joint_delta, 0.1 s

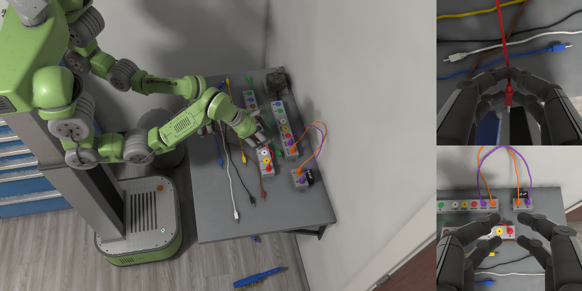R joints 2 -10 78 61 38 -113 126, 634 -212 255, 61 0 -79, 0 -100 0, 21, tips 18 -19 147, 18 19 147, -18 19 147, -18 -19 147. L joints -33 -21 86 42 40 -124 153, 457 -30 86, 12 -2 -99, -21 -98 0, 0, tips 18 5 147, 18 -5 147, -18 -11 145, -18 11 144. Torso joints 743. Base. Camera 440 -899 1246, 3 56 -82, 99 -14 -6

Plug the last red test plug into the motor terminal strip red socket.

R500501499499500501500501t500500500i500500500m500500500r500500500 L493522484538430553471500t500475485i500535477m500529484r500471484 B500500500
